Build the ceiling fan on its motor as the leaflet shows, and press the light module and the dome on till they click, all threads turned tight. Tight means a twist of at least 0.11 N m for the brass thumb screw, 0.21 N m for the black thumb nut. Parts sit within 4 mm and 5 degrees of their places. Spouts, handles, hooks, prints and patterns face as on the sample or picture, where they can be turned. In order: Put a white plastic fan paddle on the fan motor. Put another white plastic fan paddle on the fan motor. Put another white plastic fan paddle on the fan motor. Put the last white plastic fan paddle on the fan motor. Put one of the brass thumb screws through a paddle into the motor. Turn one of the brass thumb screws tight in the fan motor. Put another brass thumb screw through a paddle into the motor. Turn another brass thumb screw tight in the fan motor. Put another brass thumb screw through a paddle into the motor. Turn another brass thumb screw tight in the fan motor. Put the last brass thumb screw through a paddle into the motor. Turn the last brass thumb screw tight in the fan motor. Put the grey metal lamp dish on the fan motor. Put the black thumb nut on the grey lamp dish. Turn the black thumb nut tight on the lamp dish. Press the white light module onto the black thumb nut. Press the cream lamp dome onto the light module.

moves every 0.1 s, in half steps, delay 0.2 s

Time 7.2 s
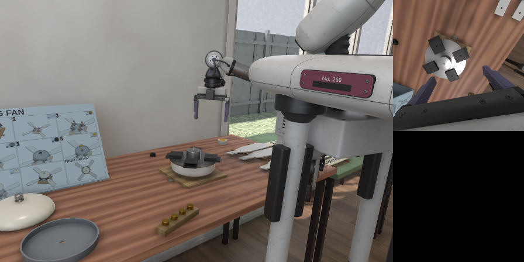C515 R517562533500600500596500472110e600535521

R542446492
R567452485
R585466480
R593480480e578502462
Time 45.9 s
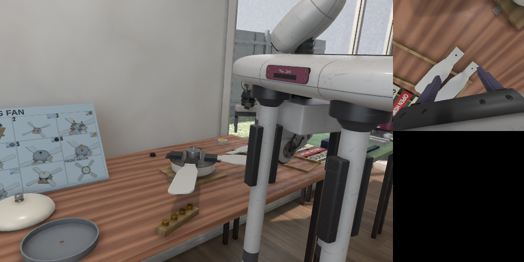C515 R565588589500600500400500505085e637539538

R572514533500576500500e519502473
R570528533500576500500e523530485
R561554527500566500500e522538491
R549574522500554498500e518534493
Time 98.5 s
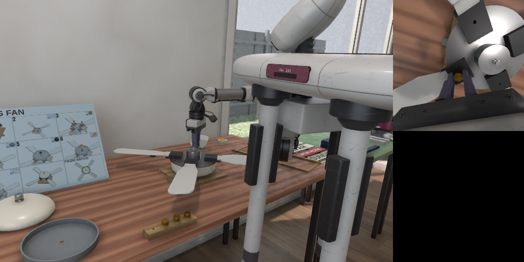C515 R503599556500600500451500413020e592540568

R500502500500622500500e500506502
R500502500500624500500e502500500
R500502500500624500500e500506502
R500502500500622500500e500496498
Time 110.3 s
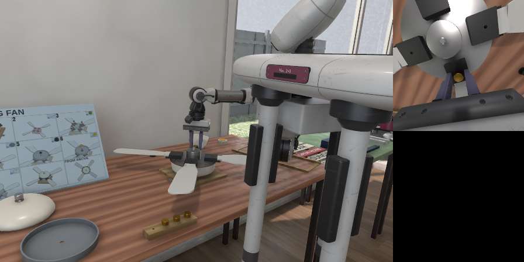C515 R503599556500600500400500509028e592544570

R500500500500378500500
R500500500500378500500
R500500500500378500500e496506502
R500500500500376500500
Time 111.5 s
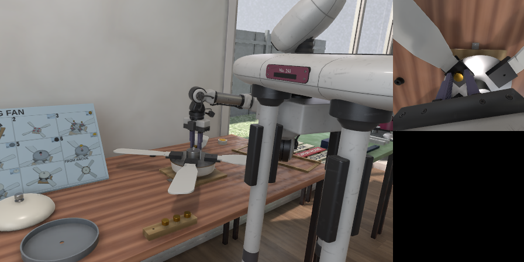C515 R503599555500600500586500449028e590554573

R500500500500378500500e502498500
R498500500500376500500e502498500
R500498500500376500500e500494498
R500500500500386500500e502494498
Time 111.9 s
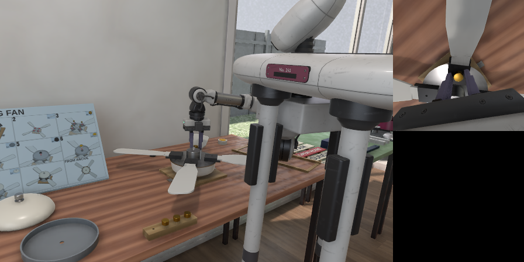C515 R503599556500600500594500535028e590554573

R500500502500428500500
R500500500
R500500500500496500500
hold
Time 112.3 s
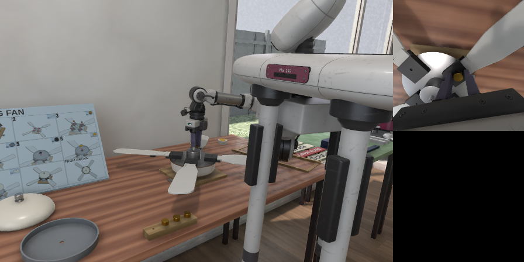C515 R503599556500600500553500585028e591553572

R500500500500500500484
hold
R500500500500510500500
R500500500500552500500
R500500500500596500500
R500500500500618500500
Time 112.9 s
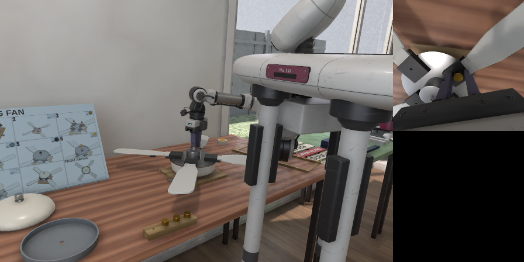C515 R503599556500600500554500584028e590553572

R500500500500618498500
R500500500500464500500
hold
hold
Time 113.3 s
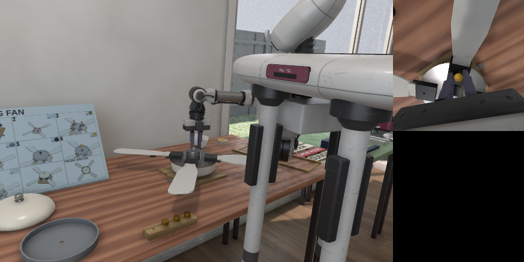C515 R503599556500600500597500523021e591546570

hold
hold
R500500500500534500500
R500500500500566500500
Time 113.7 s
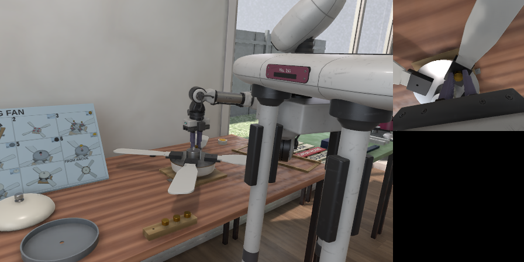C515 R503599556500600500582500557020e591550572

R500500500500568500500
R500500500500552500500
R500500500500530502500
hold
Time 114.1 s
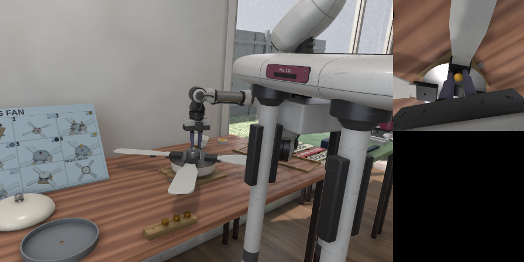C515 R503599556500600500597500525020e591547571

hold
R500500500500514500500
R500500500500524500500
R500500500500518500500
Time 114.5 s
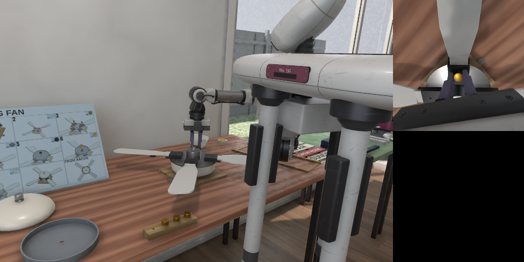C515 R503599556500600500599500512020e592546570

R500500500500508500500
hold
hold
R500500500500514500500
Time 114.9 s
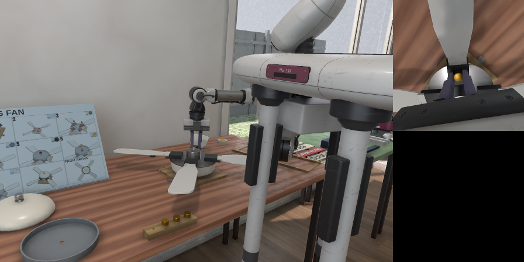C515 R503599556500600500600500501020e592545570

R500500500500524500500
R500500500500518500500
hold
hold
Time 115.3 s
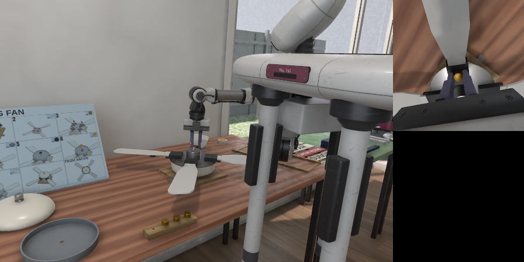C515 R503599556500600501600500493020e592544569

R500500500500514500500
R500500500500524500500
R500500500498518500500
hold
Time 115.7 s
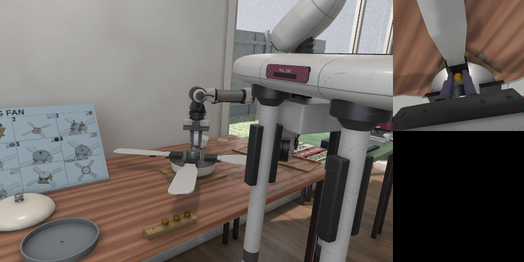C515 R503599556500600501599500487020e592543569

hold
R500500500502514500500
R500500500500524500500
R500500500500520500500
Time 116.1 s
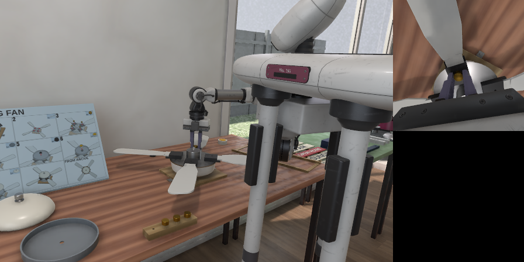C515 R503599555500600500598500480020e592543569

hold
hold
R500500500500512500500
R500500500500524500500
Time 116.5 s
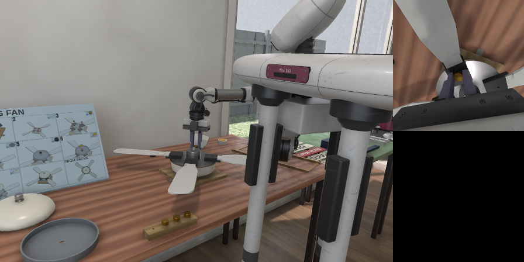C515 R503599556500600500595500469020e592541569

hold
R500500500500508500500
hold
hold
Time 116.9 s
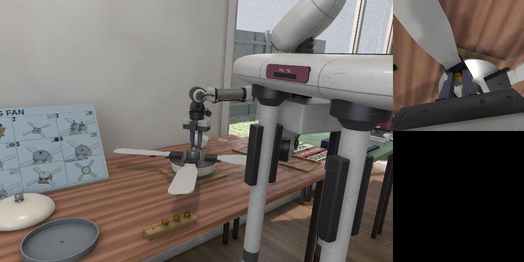C515 R503599556500600500591500459020e592540568

R500500500500512500500e498506502
R500500500500522500500e496522508
R500500500500518500500
hold
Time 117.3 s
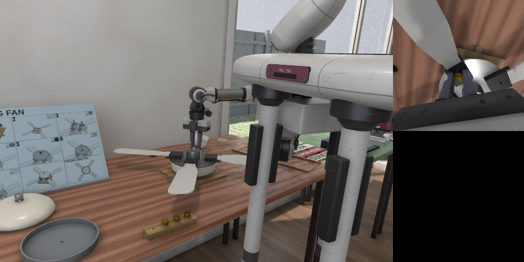C515 R503599555500600500590500456020e592540568

R500500500500504500500
hold
hold
R500500500500514500500
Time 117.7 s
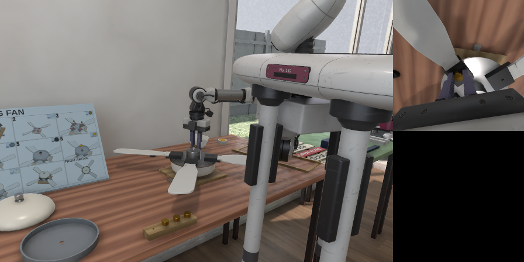C515 R503599555500600500586500449020e592543569

R500500500500524500500
R500500500500518500500
hold
hold
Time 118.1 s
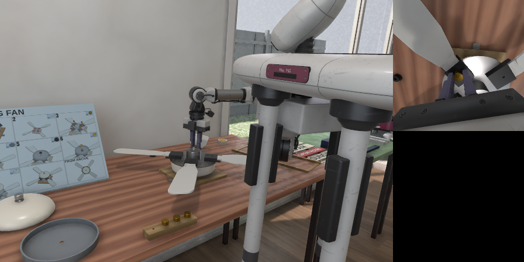C515 R503599555500600500581500442020e592542569

R500500500500502500510
R500500500500502500508
hold
hold
hold
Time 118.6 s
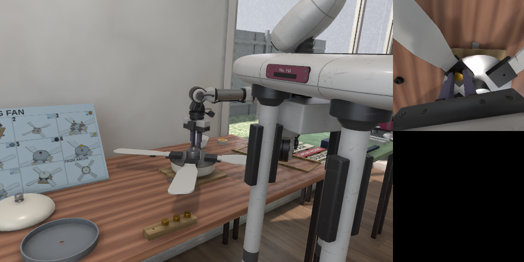C515 R503599555500600500580500440024e592541569

hold
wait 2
R500500500500454500500
R500500500500406500500
R500500502500386500500
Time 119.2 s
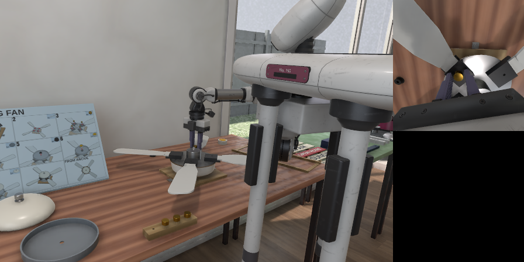C515 R503599555500600500579500439028e592541569

R500500502500386500500
R500500500500384500500
R500500500500384500500
R500502500502384500500
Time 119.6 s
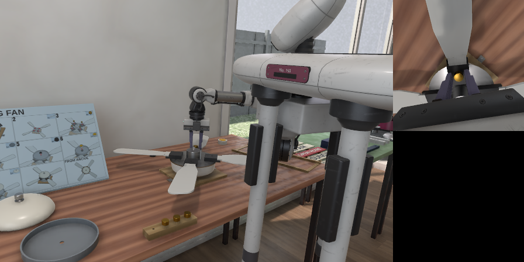C515 R503599556500600500600500510028e591549571

R500500500502386500500e500500500
R500500500500386500500e500492498
R500500500500392500500
R498500500500430500500
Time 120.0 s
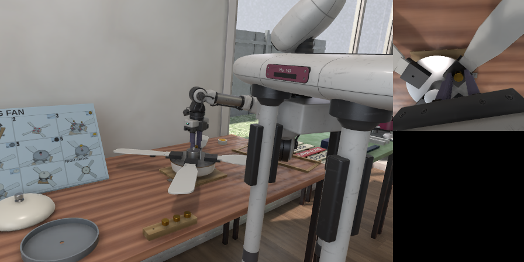C515 R503599556499600500558500581028e590555573

R500500500
hold
hold
R500500500500502500484
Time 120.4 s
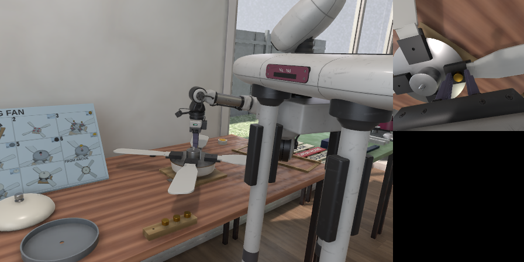C515 R503599556499600500511500599028e590557573

R500500500500510500500
R500500500500550500500
R500500500500596500500
R500500500500618500500
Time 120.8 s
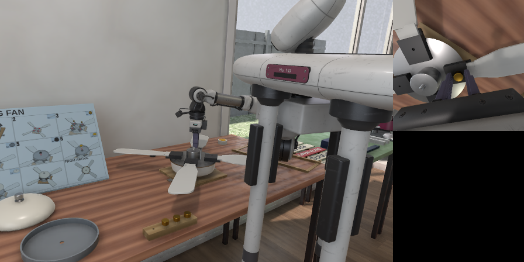C515 R503599556499600500514500599028e590556573

R500500500500622500500
R500500500500480500500
hold
hold
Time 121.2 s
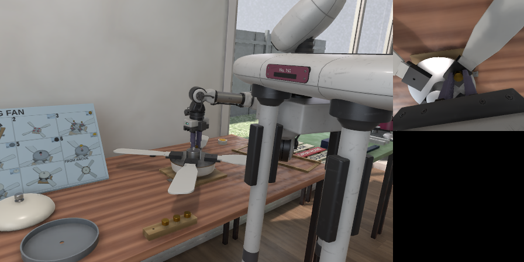C515 R503599556500600500579500561021e591549571

hold
hold
R500500500500532500500
R500500500500564500500
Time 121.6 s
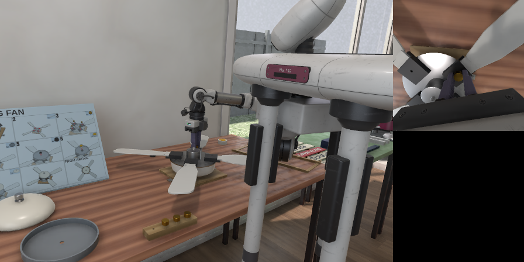C515 R503599556500600501557500582020e590553572

R500500500500568500500
R500500500500554500500
R500500500500530500500
hold
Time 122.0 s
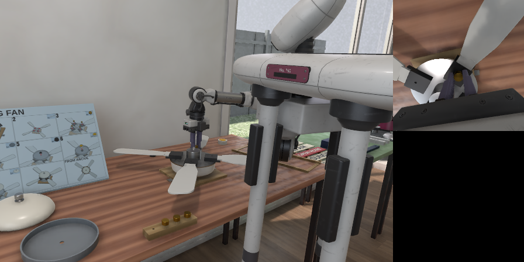C515 R503599556500600501581500559020e591549571

hold
R500500500500514500500
R500500500500524500500
R500500500500518500500
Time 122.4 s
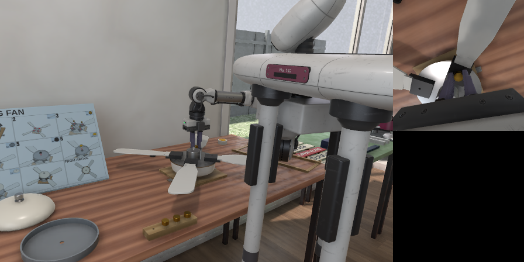C515 R503599556500600501588500548020e591548571

R500500500500508500500
hold
hold
R500500500500514500490
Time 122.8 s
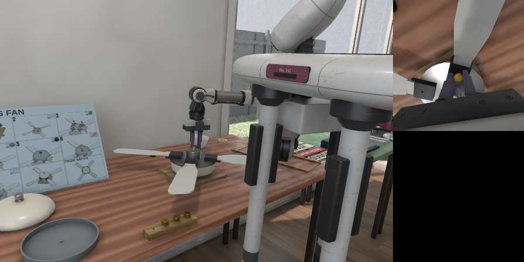C515 R503599556500600500593500538020e591547571

R500500500500524500500
R500500500500518500500
R500500500500508500500
hold
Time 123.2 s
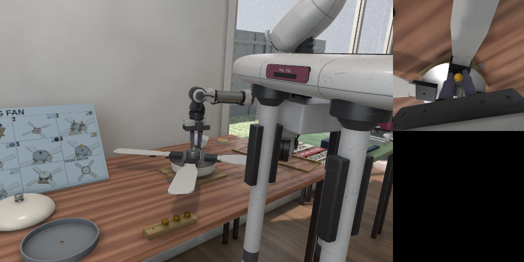C515 R503599556500600500595500530020e591546570

hold
hold
hold
R500500500500514500500
R500500500500524500500
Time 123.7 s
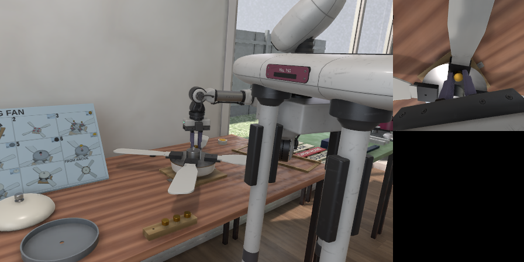C515 R503599556500600500596500527020e591546570

R500500500500518500500
hold
hold
R500500500500514500500
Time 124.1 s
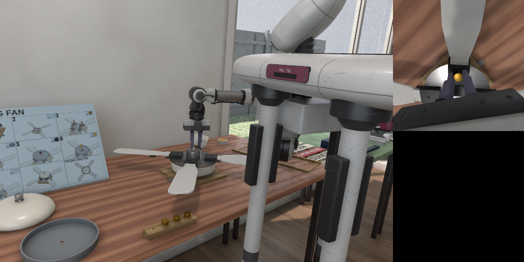C515 R503599556500600500599500517020e591545570

R500500500500524500500
R500500500500520500500
hold
hold
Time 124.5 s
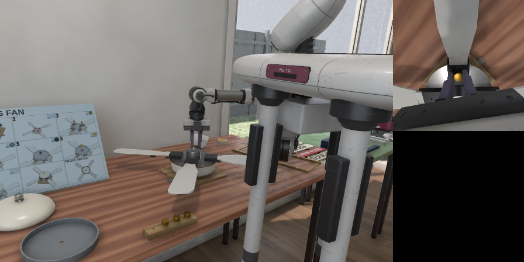C515 R503599556500600500600500507020e592544570

R500500500500514500500
R500500500500524500500
R500500500500518500500
hold
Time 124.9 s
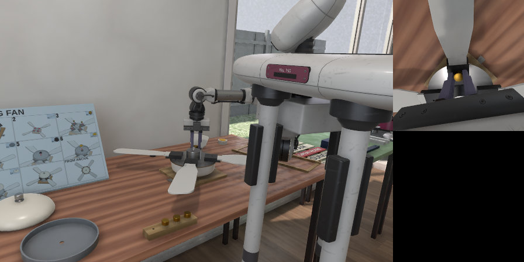C515 R503599556500600500600500500020e592544570

hold
R500500500500514500500
R500500500500524500500
R500500500500518500500
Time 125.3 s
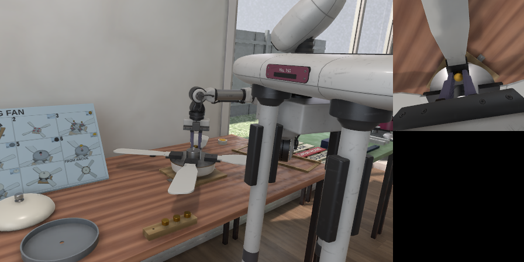C515 R503599556500600500600500494020e592543569

hold
hold
R500500500500514500500
R500500500500524500500
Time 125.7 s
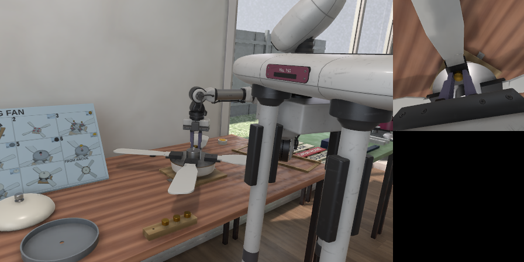C515 R503599556500600500599500484020e592542569

R500500500500520500500
hold
hold
R500500500500502500510
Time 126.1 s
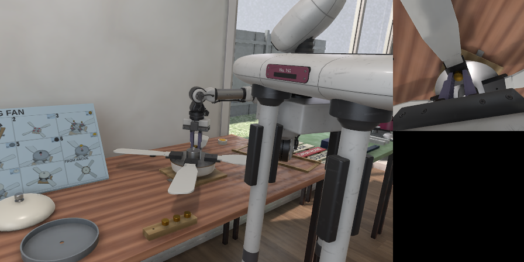C515 R503599556500600500596500473020e592541568

R500500500500502500508
hold
hold
hold
hold
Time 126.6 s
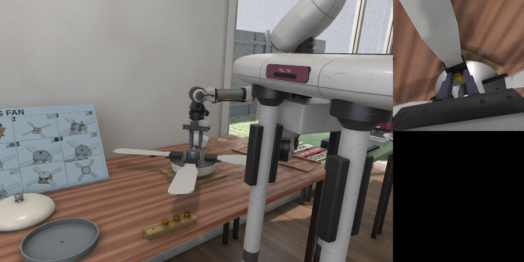C515 R503599556500600500596500473030e592541568

hold
hold
R500500500500450500500
R500500500500402500500e496530510
R500500500500382500500
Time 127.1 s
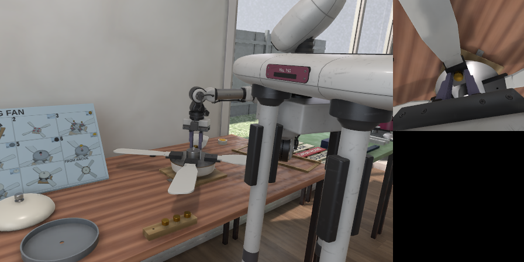C515 R503599556500600500597500475028e592540568

R500500500500382500500
R500500500500382500500
R500500500500382500500
R500500500502382500500
